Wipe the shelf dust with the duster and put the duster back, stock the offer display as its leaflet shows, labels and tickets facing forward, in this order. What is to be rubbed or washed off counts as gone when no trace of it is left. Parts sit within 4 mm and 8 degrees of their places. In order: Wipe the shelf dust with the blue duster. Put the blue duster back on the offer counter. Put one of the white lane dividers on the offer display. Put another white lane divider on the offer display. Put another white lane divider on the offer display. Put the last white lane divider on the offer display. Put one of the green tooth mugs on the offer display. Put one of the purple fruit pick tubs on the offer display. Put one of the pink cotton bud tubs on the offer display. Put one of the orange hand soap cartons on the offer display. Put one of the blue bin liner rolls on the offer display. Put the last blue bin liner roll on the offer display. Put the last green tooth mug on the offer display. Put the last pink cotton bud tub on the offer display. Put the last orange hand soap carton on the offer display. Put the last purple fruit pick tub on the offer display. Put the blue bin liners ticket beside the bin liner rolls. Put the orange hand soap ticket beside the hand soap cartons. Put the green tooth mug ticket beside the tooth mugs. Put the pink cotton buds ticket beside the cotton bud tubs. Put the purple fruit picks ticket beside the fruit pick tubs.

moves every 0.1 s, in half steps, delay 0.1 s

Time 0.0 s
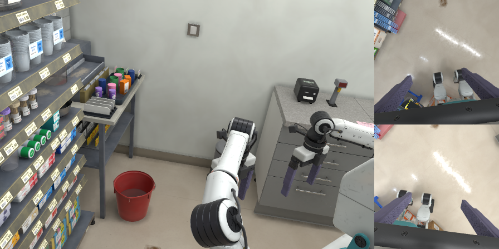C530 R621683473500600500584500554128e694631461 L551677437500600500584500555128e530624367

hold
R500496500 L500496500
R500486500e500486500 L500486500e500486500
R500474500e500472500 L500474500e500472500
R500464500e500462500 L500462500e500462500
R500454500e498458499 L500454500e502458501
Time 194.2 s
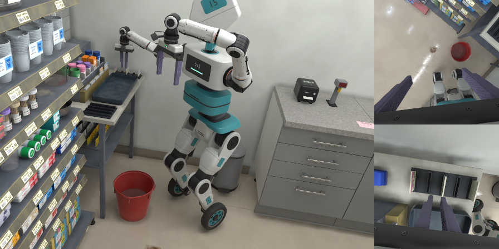C530 R414725835501600500599500488020e480676803 L496650612500600500438500579128e569597597

R514502523
hold
hold
hold
hold
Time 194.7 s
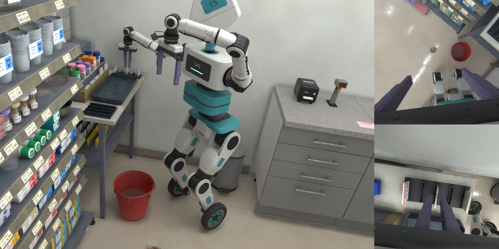C530 R417726839500600500599500488020e481676804 L496650612500600500438500579128e569597597

hold
R498498501
hold
hold
hold
R500518500498500501500
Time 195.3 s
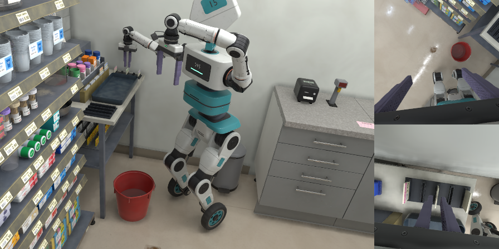C530 R417725839500600501599500488020e481676804 L496650612500600500438500579128e569597597

R502534499
R502538499
R500534500
R500526500
R500518500
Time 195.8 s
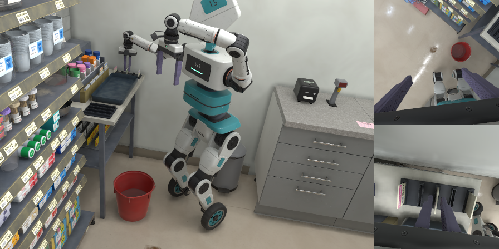C530 R417734839500600500599500488020e482679803 L496650612500600500438500579128e569597597

R500510500
hold
hold
R500500500500500500480
hold
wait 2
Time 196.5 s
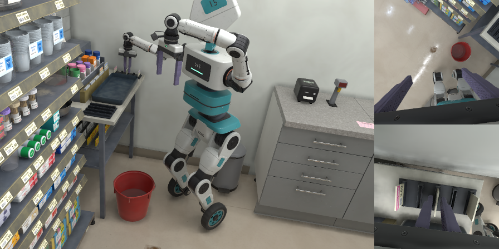C530 R417736839500600500599500488014e482679803 L496650612500600500438500579128e569597597

hold
hold
R499472498
R496444495
R491432478
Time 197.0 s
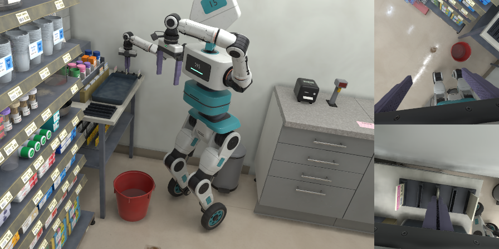C530 R417731838500600500599500488003e482677804 L496650612500600500438500579128e569597597

R486434458
R476444434e492482501
R468456416e488476502
R466466408e487474500
R464476404
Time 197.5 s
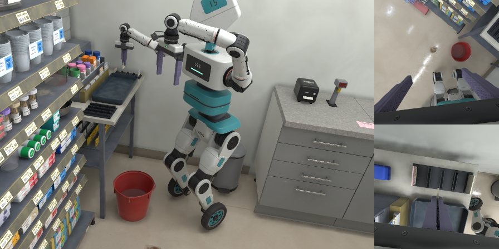C530 R411717825500600501599500488003e480673804 L496650612500600500438500579128e568597597

R464482402
R461486401
R461490401
R461494401
R461496399
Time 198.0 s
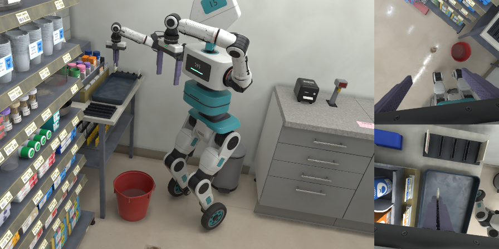C530 R402712798501600501599499488003e473666802 L496650612500600500438500579128e569597597

R461496399
R461498401
R461498401
R461500401
R459500402
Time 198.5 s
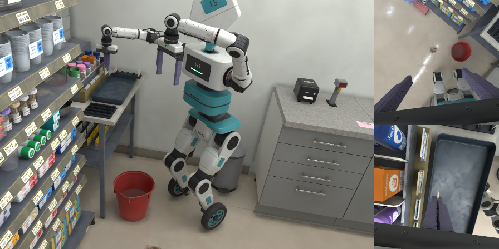C530 R390711767501600501599499488003e459645790 L496650612500600500438500579128e569597597

R459500402
R459500400
R459502400
R459502402e461476406
R461500406499502503500e467478399
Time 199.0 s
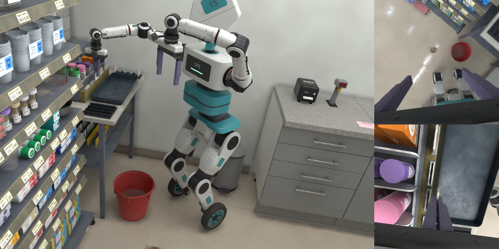C530 R381711742501600500599499488003e449636772 L496650612500600500438500579128e569597597

R464498411
R472500427
R479502450
R487500475
hold
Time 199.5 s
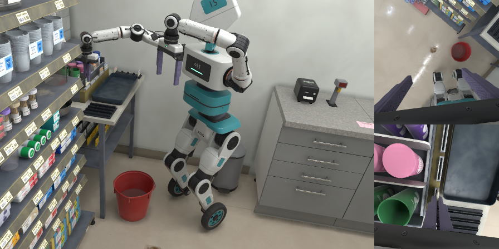C530 R373712721500600500599500487003e442636748 L496650612500600500438500579128e569597597

hold
hold
R500500500
hold
R502500499
hold
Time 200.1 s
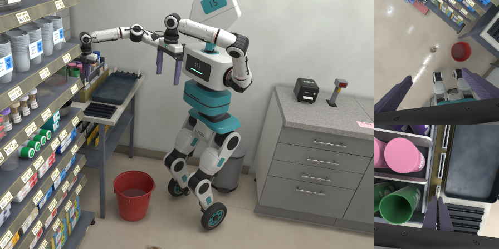C530 R372711720500600500599500487003e442636747 L496650612500600500438500579128e569597597

hold
hold
R502510499
R502518499e499500496
R500522500e497500490
R499520498e497500490
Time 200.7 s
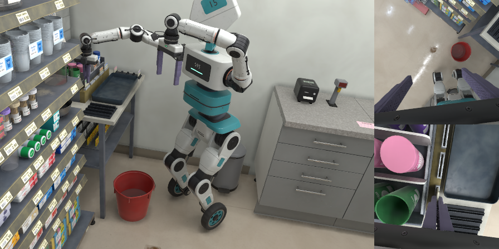C530 R373714720500600500599500487003e442636746 L496650612500600500438500579128e569597597

R500518500e498500492
R500514500e498500492
R501508502e499498496
hold
hold
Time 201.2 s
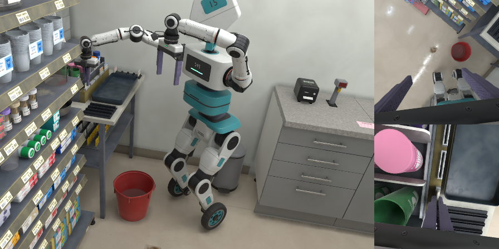C530 R372718720500600500599500487003e442635745 L496650612500600500438500579128e569597597

R500502500500500500517
hold
hold
hold
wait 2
R500496500
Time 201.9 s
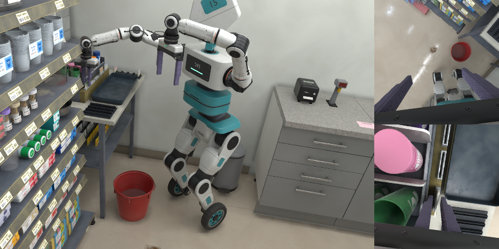C530 R372718720500600500599500487020e442635745 L496650612500600500438500579128e569597597

R500472500
R501444502499502498500
R504434507497508499500
R509440520496516501500
R517454551494524502500
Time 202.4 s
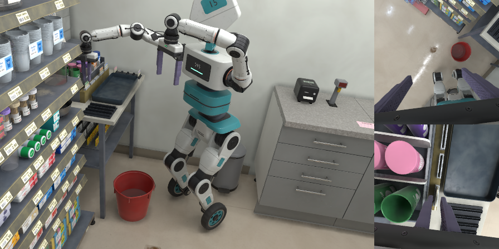C530 R373708720500600499599500485020e443631746 L496650612500600500438500579128e569597597

R524468579492530502500
R528482592492532502500
R531492595492532502540
R531498595490534503540
R529502594490534503540
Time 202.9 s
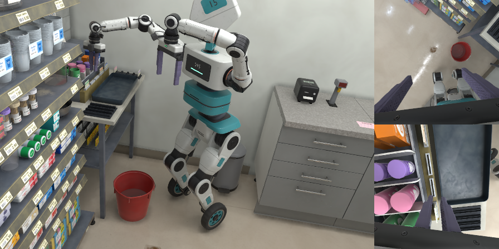C530 R379700741496600492591501458020e453624770 L496650612500600500438500579128e568597597

R525504582494528502540e543538581
R519506570496524501540e536546564
R517506564497524503532
R516504562497522503500e536530545
R515504558497520503500e533504531
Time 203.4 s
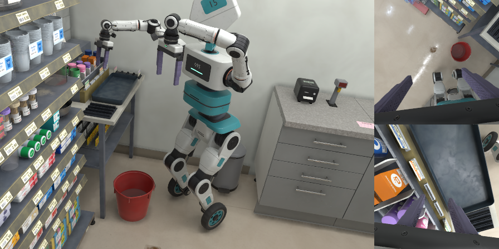C530 R386701764488598486575500433060e467637795 L496650612500600500438500579128e569597597

R514506556499520503500e535482522
R517508566497524503500e540466519
R521510584496530506500
R523514596496534508500
R524518599496536508500
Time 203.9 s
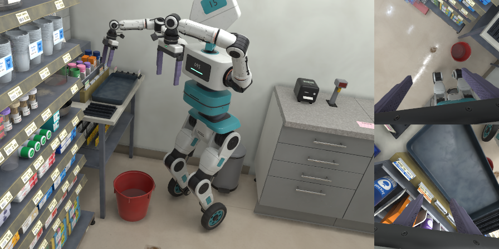C530 R390703781481597486559500419069e477631800 L496650612500600500438500579128e569597597

R522520600496536508500
R520520599498536507500
R519522601498534507500
R515526603499534509500
R513530603499534509500
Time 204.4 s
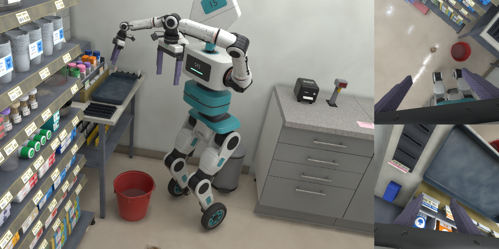C530 R396709812468594491525499403069e489627806 L496650612500600500438500579128e569597597

R510532602501534508500
R502538596501532508500
R491546587501530508500
R482546567502524506500
R477538539504518505500
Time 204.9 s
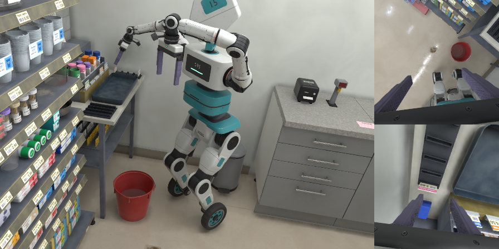C530 R396720838460592501495499400069e487635807 L496650612500600500438500579128e569597597

R480524517503512503500
R491510505
hold
hold
hold
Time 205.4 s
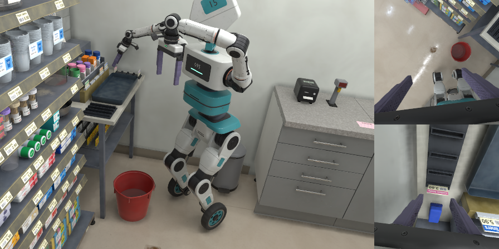C530 R393725842458591505488500401069e484638807 L496650612500600500438500579128e569597597

R499516498
R499532498
R497538499
R500534500
R500526500
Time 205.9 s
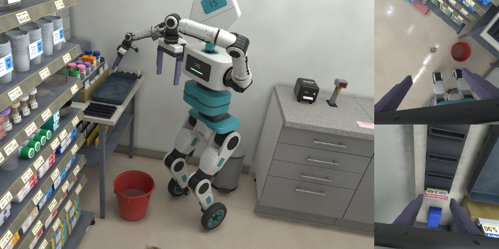C530 R393731842458591505488500401069e482641806 L496650612500600500438500579128e569597597

R500518500
R500510500
hold
hold
R500500500500500500485
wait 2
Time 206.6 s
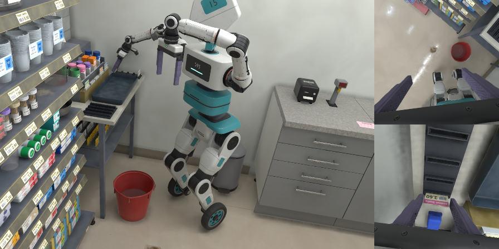C530 R393735842458591505488500401069e481642806 L496650612500600500438500579128e569597597

hold
hold
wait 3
R500472500
R501442497
R500420487
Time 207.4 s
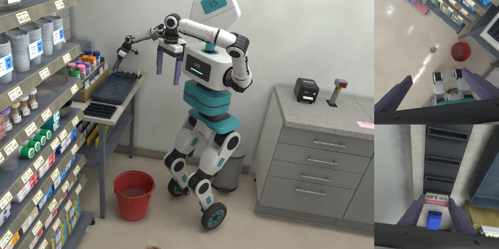C530 R393730841458591505488500401059e483639806 L496650612500600500438500579128e568597597

R496410474
R492412456e522454495
R488422439498500501500
R484438425
R483452415
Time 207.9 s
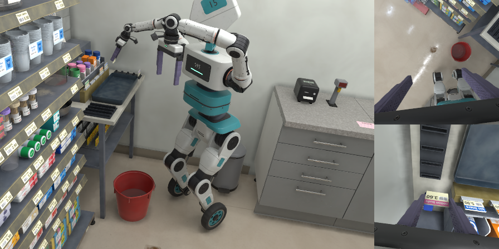C530 R391707830458591506487500401059e488625804 L496650612500600500438500579128e568597597

R482464407
R481474403
R480484401
R480490401
R480496401
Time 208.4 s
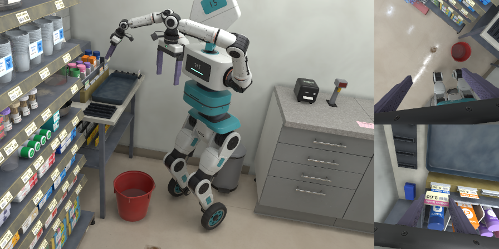C530 R386700806458591506487500401059e486617798 L496650612500600500438500579128e568597597

R480500401
R480504401
R480508399
R480512399
R480514401
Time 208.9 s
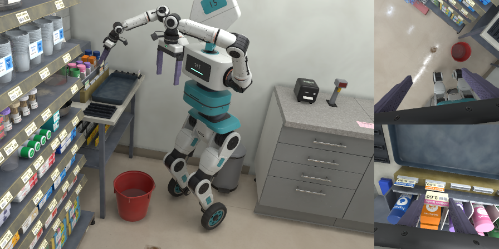C530 R380701775458591506487500401059e475610786 L496650612500600500438500579128e569597597

R483518403
R481522405
R481524409
R484526419
R488524443
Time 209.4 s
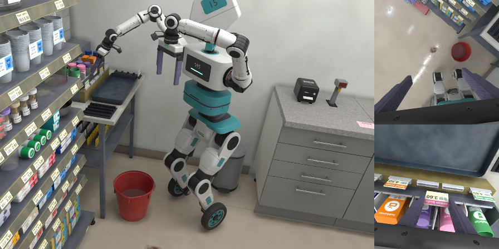C530 R375707749458591506487500401059e463609770 L496650612500600500438500579128e569597597

R493522465
R497512484
hold
hold
hold
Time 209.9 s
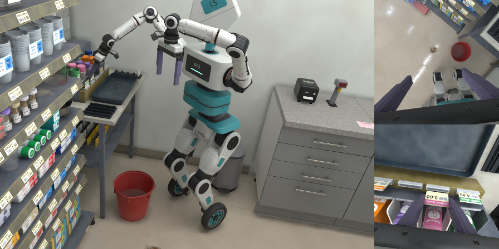C530 R374710742458591505488500401059e460610766 L496650612500600500438500579128e569597597

R500500500
hold
R500504500
R500514500
R500520500
R501520497
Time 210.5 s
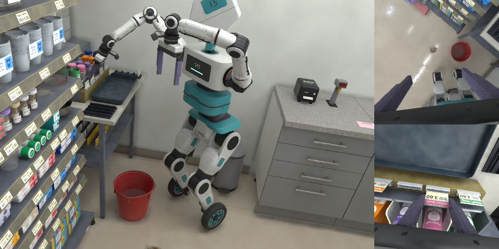C530 R374712742458591505488500401059e460611766 L496650612500600500438500579128e569597597

R502518499
R500518500
R500514500
hold
hold
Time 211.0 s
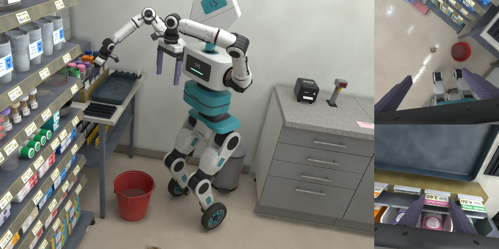C530 R374717742458591505488500401059e458612765 L496650612500600500438500579128e569597597

R500502500499500498510
hold
hold
hold
hold
hold
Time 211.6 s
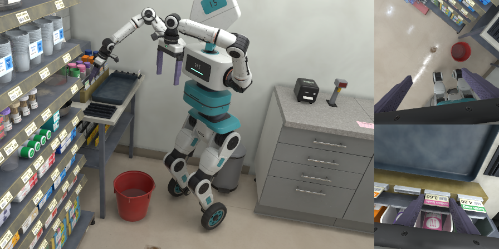C530 R374717742459591505488500401069e458613765 L496650612500600500438500579128e569597597

R500482500
R500456500
R508448512502494499460
R523462532501484496460
R538484553499474492460
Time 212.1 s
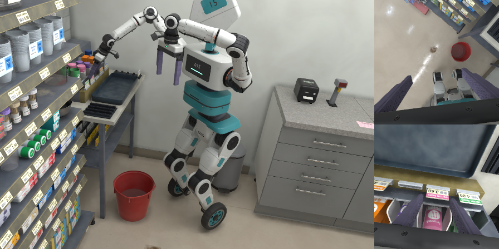C530 R375709743459591505490500401069e461610768 L496650612500600500438500579128e569597597

R548502569499468492500
R556514574501466489460
R556520574503464489479
R553522571503464489500
R552522569504464488500
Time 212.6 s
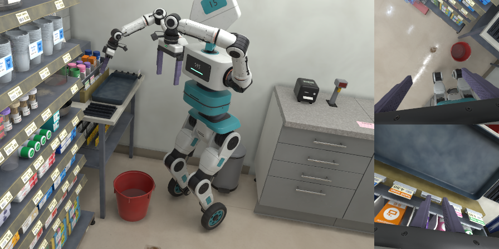C530 R388710761467594493520500402029e475617791 L496650612500600500438500579128e568597597

R553520573505464490500
R553520573505464490500
R553520571505464490500
R551520572508464491500
R551518572508464491500
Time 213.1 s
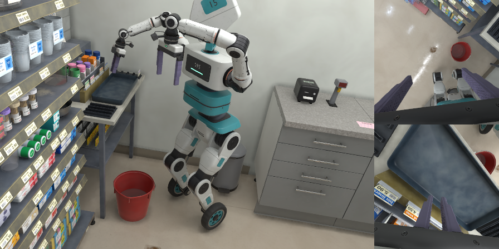C530 R402716781479597486552499415021e485622801 L496650612500600500438500579128e569597597

R551518572508464491500
R551518572508464493500
R552516574508464493500
R552516574508462493500
R552516575510462492500
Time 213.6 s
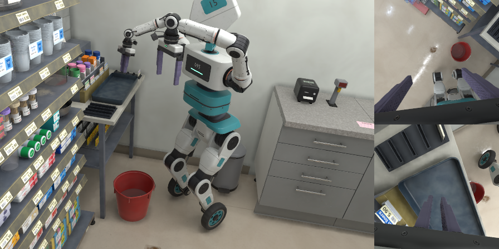C530 R418721803491599488581500441021e493624806 L496650612500600500438500579128e569597597

R553514577511464494500
R553512579509464495500
R551510580510464497500
R552510580511466496500
R547506573510470497500
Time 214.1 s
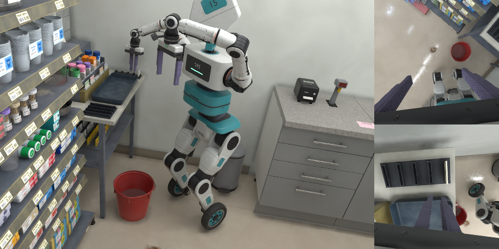C530 R433725825498600496596500473021e500626808 L496650612500600500438500579128e569597597

R537502555506476498500
R525500536506486498500
R511500515
hold
R500502500500500500500
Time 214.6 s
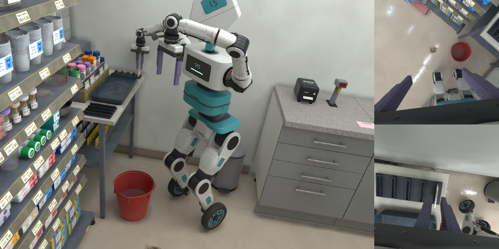C530 R440725836500600500599500487021e502626809 L496650612500600500438500579128e569597597

hold
R497500499
R497508499
R500524500
R500534500
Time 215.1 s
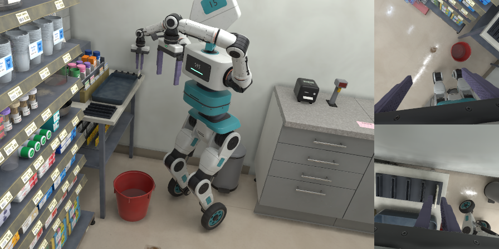C530 R440727836500600500599500487021e502627809 L496650612500600500438500579128e569597597

R500536500
R500530500
R500522500
R500514500
hold
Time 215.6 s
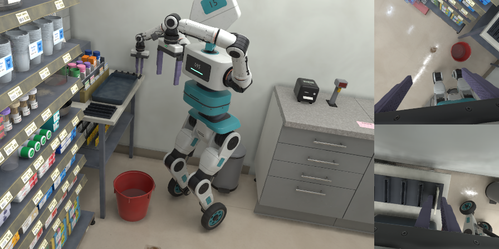C530 R440735836500600500599500487021e499630810 L496650612500600500438500579128e569597597

hold
R500500500500498500480
hold
R500500500500500500500
R500500500
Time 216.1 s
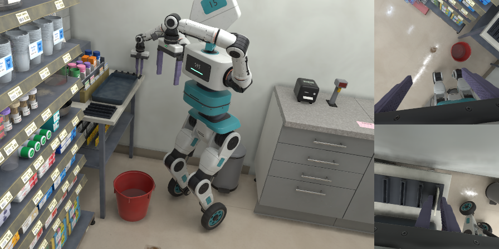C530 R440735836500600500599500488004e499630810 L496650612500600500438500579128e569597597

hold
hold
R504478499
R510456497
R512448486
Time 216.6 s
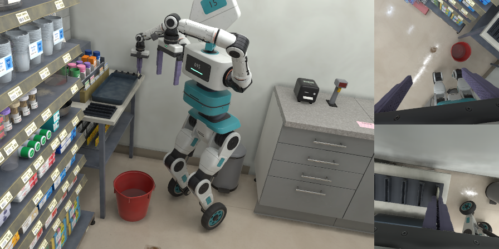C530 R441731835500600500599500488003e502627809 L496650612500600500438500579128e568597597

R506450468
R484454446
R462456428
R447462423
R438470421e463498491
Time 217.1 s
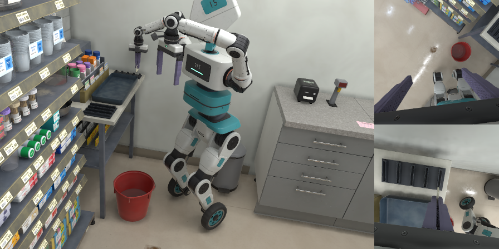C530 R434718820500600501599500488003e501619805 L496650612500600500438500579128e568597597

R432476421e456508493
R430480422
R428484423
R426486423
R425486426
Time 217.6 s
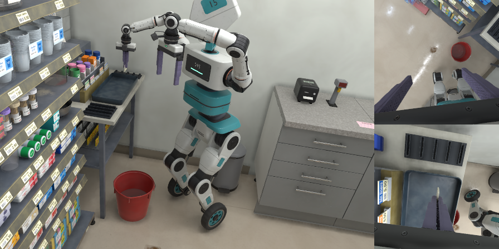C530 R417712800501600500599499488003e490622803 L496650612500600500438500579128e569597597

R426488428
R434490433
R440494440e447556486
R445494447e451562485
R455496458e458544480
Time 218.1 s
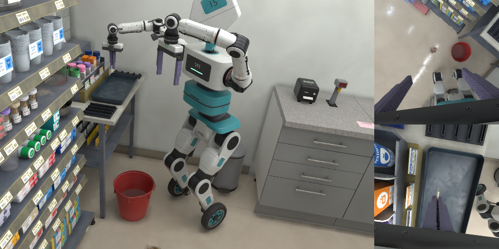C530 R399710781501600500599499488003e472634798 L496650612500600500438500579128e569597597

R462496468
R465496469
R466498467
R457498459e462450441
R448500450e451452421
